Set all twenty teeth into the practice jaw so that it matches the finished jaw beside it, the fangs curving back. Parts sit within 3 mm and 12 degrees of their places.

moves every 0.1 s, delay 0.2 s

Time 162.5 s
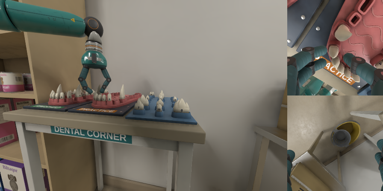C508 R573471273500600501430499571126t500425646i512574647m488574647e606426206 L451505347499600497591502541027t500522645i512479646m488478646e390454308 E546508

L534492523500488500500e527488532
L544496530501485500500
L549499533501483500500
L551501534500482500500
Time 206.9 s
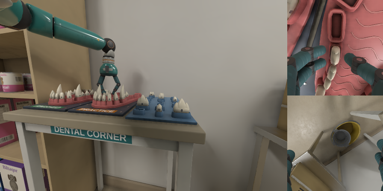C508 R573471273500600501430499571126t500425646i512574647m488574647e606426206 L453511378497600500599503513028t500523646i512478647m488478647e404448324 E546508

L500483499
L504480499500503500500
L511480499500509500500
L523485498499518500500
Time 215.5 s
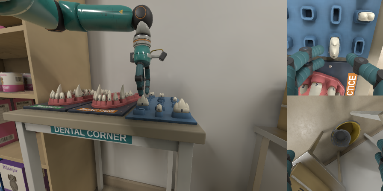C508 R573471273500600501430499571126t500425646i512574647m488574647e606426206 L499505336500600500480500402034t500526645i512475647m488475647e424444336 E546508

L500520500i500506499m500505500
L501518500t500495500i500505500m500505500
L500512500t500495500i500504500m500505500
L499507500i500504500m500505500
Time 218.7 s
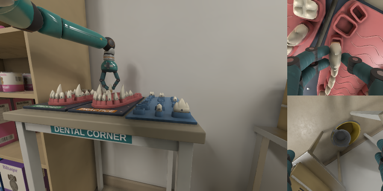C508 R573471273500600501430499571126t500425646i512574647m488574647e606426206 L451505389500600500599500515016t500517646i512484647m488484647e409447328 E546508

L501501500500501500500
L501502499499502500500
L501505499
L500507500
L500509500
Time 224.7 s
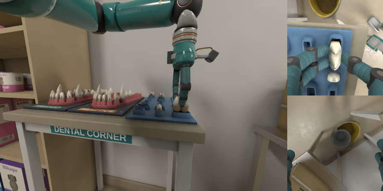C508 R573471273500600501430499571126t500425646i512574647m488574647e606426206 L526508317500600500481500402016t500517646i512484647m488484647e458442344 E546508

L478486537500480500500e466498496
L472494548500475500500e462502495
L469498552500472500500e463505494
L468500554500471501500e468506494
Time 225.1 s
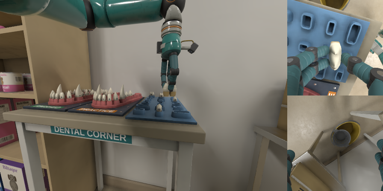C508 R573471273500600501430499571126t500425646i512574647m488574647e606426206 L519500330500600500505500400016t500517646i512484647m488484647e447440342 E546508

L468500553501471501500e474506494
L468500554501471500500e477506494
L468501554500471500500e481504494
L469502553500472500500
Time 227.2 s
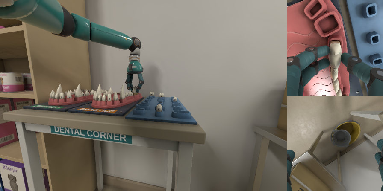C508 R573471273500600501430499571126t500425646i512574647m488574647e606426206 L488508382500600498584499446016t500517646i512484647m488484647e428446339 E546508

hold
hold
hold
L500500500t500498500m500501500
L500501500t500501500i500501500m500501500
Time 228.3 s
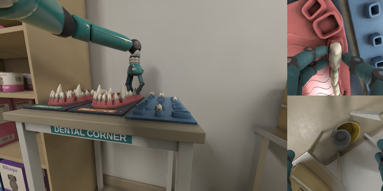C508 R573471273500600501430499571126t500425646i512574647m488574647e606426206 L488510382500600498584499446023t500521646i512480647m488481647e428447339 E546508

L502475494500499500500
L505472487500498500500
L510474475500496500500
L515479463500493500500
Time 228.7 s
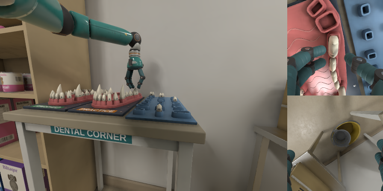C508 R573471273500600501430499571126t500425646i512574647m488574647e606426206 L488503381500600498585499447029t500524646i512478647m488478647e427445338 E546508

L519487452500492501500
L521493446500491501500e500493498
L522501443500490500500e503493499
L522509443500490500500
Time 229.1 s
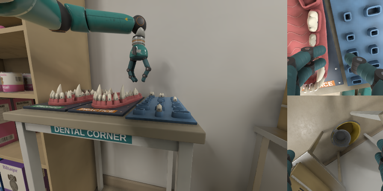C508 R573471273500600501430499571126t500425646i512574647m488574647e606426206 L495493363500600499590500456029t500524646i512478647m488478647e426444337 E546508

L521519443499490500500
L521525444499490500500
L519528448499491500500
L517526455500492500500
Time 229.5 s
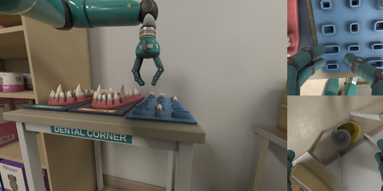C508 R573471273500600501430499571126t500425646i512574647m488574647e606426206 L504499338500600500595500470029t500524646i512478647m488478647e429441338 E546508

L512519469500494500500e521497505
L507512481
L503505491499499500500
L501501498499499500500
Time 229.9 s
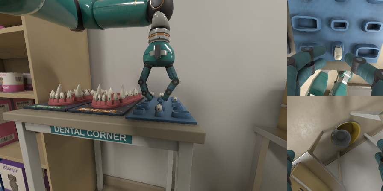C508 R573471273500600501430499571126t500425646i512574647m488574647e606426206 L511508321499600501598501479029t500524646i512478647m488478647e439441341 E546508

hold
hold
L501505500t500495500i500505500m500505500
L501509500500501500500t500494500m500506500
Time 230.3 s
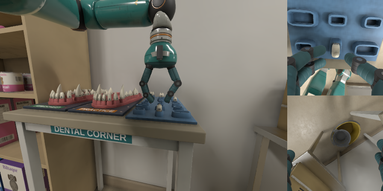C508 R573471273500600501430499571126t500425646i512574647m488574647e606426206 L511509320499600500598501480029t500524646i512478647m488478647e441440341 E546508

L501511500t500494500i500505500m500506500
L500510500t500494500i500506500m500506500
L499507500t500494500i500506500m500506500
L500504500t500494500i500506500m500506500
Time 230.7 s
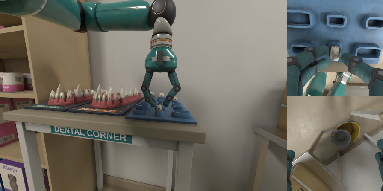C508 R573471273500600501430499571126t500425646i512574647m488574647e606426206 L512513320499600500598501479018t500518646i512482647m488483647e442441342 E546508

Lt500494500i500506500m500506500
Lt500497499i500502499m500503499
Lt500496498i500503498m500504498
L500501501
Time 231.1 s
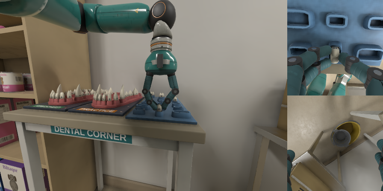C508 R573471273500600501430499571126t500425646i512574647m488574647e606426206 L512514320499600500598501479010t500514647i512487648m488487648e442442342 E546508

L500497501
L500490501m500503499
L499480501
L497472504500498500500
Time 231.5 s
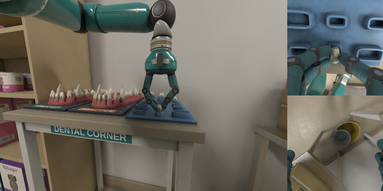C508 R573471273500600501430499571126t500425646i512574647m488574647e606426206 L512513320499600500598501479010t500514646i512487647m488488647e442442342 E546508

L492468514500494500500
L485468525500490500500
L477475538500486500500
L471484547500482500500
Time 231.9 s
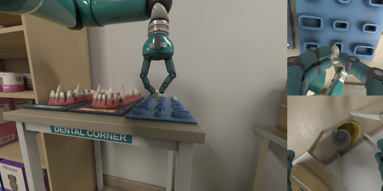C508 R573471273500600501430499571126t500425646i512574647m488574647e606426206 L510503323500600500599500483010t500514646i512487647m488487647e438440340 E546508

L468493551500480501500
L468498553501480501500
L467500554501479500500
L467500553501479500500
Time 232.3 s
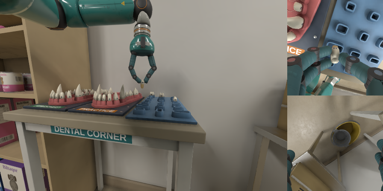C508 R573471273500600501430499571126t500425646i512574647m488574647e606426206 L497495344500600499599501512010t500514646i512487647m488487647e425442336 E546508

L467500553501479501500
L467500553501479501500
L468500554501480500500
L468501553501480500500
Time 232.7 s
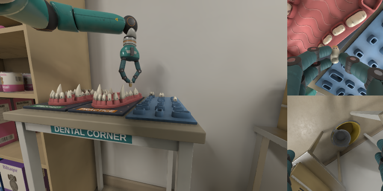C508 R573471273500600501430499571126t500425646i512574647m488574647e606426206 L482495368500600499590501543010t500514646i512487647m488487647e418445333 E546508

L468506553500479500500e509500505
L468511553500479501500e514500507
L471517549501481501500e518500509
L475522542501484501500
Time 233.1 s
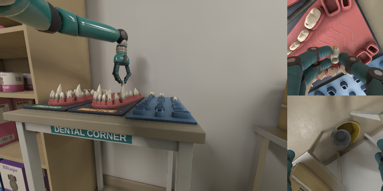C508 R573471273500600501430499571126t500425646i512574647m488574647e606426206 L468496391500600498573501569010t500514646i512487646m488487647e419445334 E546508

L483518530502489500500
L490512518502493500500
L496505508
L499502503
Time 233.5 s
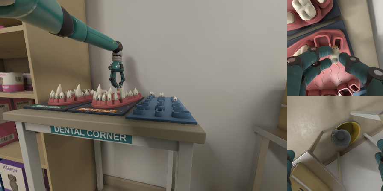C508 R573471273500600501430499571126t500425646i512574647m488574647e606426206 L458504406500600499557501582010t500514646i512487646m488487647e427446339 E546508

hold
hold
L501501500499500498500
L501502500497500495500i500502500
L501505500
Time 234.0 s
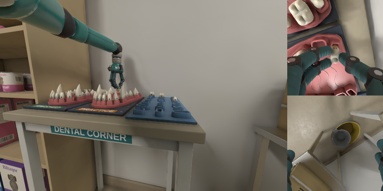C508 R573471273500600501430499571126t500425646i512574647m488574647e606426206 L457505408500600500556500583010t500514646i512487646m488487647e428447339 E546508

L500508500
L500509499
L500509500
L500507500
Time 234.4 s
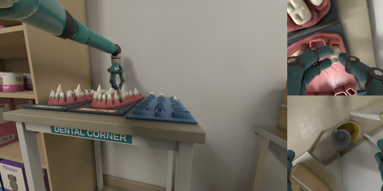C508 R573471273500600501430499571126t500425646i512574647m488574647e606426206 L458507408504600497556500583010t500514646i512486647m488487647e429448340 E546508

L501505500
L500503500
hold
hold
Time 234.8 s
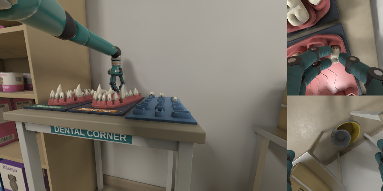C508 R573471273500600501430499571126t500425646i512574647m488574647e606426206 L458510408504600497556500583010t500514646i512486647m488487647e428448340 E546508

L500501500t500498499i500501499m500502499
L500502500t500500501i500501500m500501500
Lt500502500i500498500m500498500
L500501500t500503500i500497500m500497500
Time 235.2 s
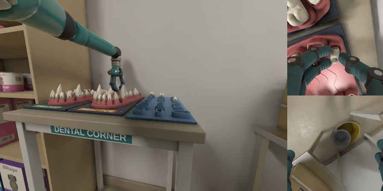C508 R573471273500600501430499571126t500425646i512574647m488574647e606426206 L458510408504600497556500583010t500514646i512486647m488487647e428449340 E546508

L500498500t500504499i500495500m500495500
L500494500t500507500i500492500m500492500
L501488500t500507500m500492500
L503482498500501500500
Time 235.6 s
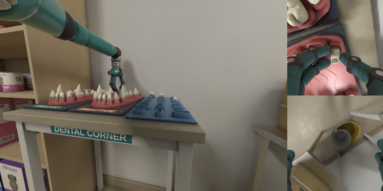C508 R573471273500600501430499571126t500425646i512574647m488574647e606426206 L458511408504600497556500583014t500516646i512484647m488485647e428449340 E546508

L510478493500504500500t500502499m500498499
L519476487501508500500
L531479480501514500500
L540484474501518500500
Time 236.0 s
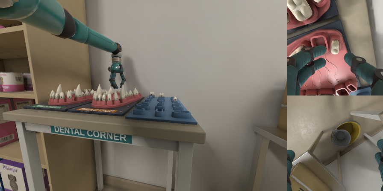C508 R573471273500600501430499571126t500425646i512574647m488574647e606426206 L460503406504600497558500582029t500523646i512477647m488477647e428447339 E546508

L545491470501520500500
L548496468500521500500
L549498468500521501500e513494503
L550500468501521501500e517493504
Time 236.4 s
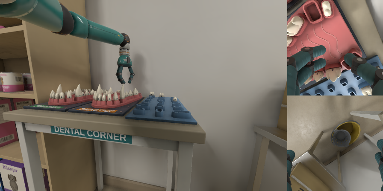C508 R573471273500600501430499571126t500425646i512574647m488574647e606426206 L476496396503600499576498565029t500523645i512477647m488478646e428445338 E546508

L549500468501521500500
L548501467500522500500
L549502467500522500500
L549506468500521500500
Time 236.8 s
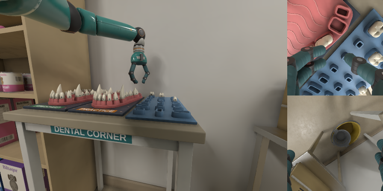C508 R573471273500600501430499571126t500425646i512574647m488574647e606426206 L494496384502600499591499542029t500523645i512477647m488478646e434443340 E546508

L549513468500521500500e534498506
L547520468500521501500e536500505
L543523471500519501500e535503504
L536524476500516500500e531506503
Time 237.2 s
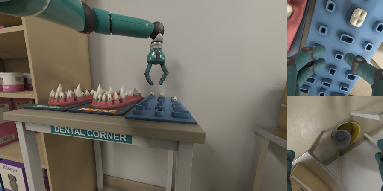C508 R573471273500600501430499571126t500425646i512574647m488574647e606426206 L518499368501600499600499506029t500523645i512477647m488478646e447442343 E546508

L526517483500511499500
L515511490500507500500
L507503496
hold
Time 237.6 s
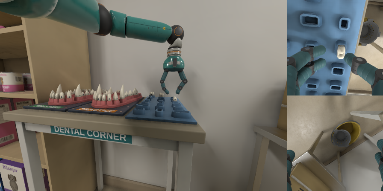C508 R573471273500600501430499571126t500425646i512574647m488574647e606426206 L533508358499600500598501482029t500523645i512477647m488478646e461443344 E546508

L500500500
hold
L499501500t500496500i500505499m500503500
L499505500t500495500i500506499m500504500
L500509500m500504500
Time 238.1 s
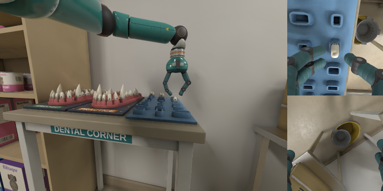C508 R573471273500600501430499571126t500425646i512574647m488574647e606426206 L535509356499600500598501480029t500523645i512477647m488478646e463444344 E546508

L500511500t500495500i500505500m500504500
L500510500t500495500i500504500m500504500
L500507500i500504500m500504500
Lt500495500i500504500m500504500
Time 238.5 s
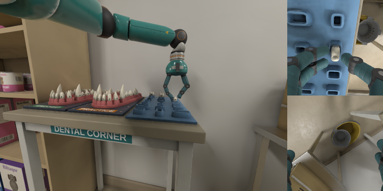C508 R573471273500600501430499571126t500425646i512574647m488574647e606426206 L535512356499600500598501480019t500518645i512483646m488482646e463445345 E546508

L500501500t500495500i500504500m500504500
Lt500501500i500499500m500504500
Lt500499500i500501500m500500501
L500500500t500496498i500503499m500502499
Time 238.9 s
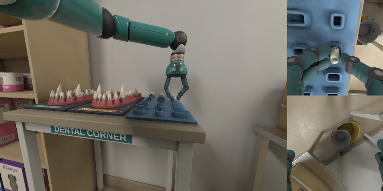C508 R573471273500600501430499571126t500425646i512574647m488574647e606426206 L535514356499600500598501480010t500513646i512486647m488486647e463446345 E546508

L500496500m500501499
L500491500m500502499
L500482501
L500475501500499500500
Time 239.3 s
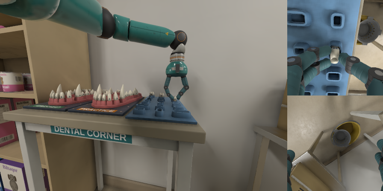C508 R573471273500600501430499571126t500425646i512574647m488574647e606426206 L535513356499600500598501480010t500513645i512486647m488486647e463446345 E546508

L495475505500494500500
L489482511500486500500
L479490521500474500500
L470496529500463500500e478497499
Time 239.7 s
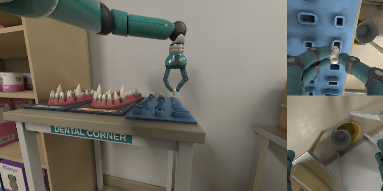C508 R573471273500600501430499571126t500425646i512574647m488574647e606426206 L534504357499600500599501483010t500513645i512486647m488486647e462443344 E546508

L464500536500456500500e474498498
L462500538500453500500e477499498
L460500539500451501500
L460499539500451501500
